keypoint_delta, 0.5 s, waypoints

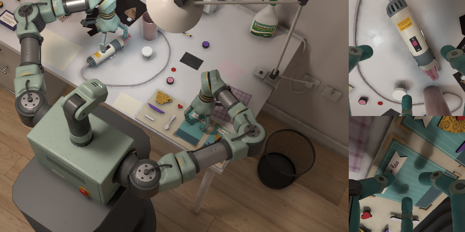R 219 1643 851, -10 98 -18, -49 -20 -84, 41, tips 0 -28 146, 24 14 146, -25 15 147. L -147 1540 1161, 0 100 0, -68 0 73, 105, tips 0 61 147, 53 -30 147, -53 -30 146. Base. Camera 1678, 7 88 47, 100 -8 0

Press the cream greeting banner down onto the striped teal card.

R499506500502501505497499497t500500500i500500500m500500500 L500500500503500497497500503i500500500m500500500
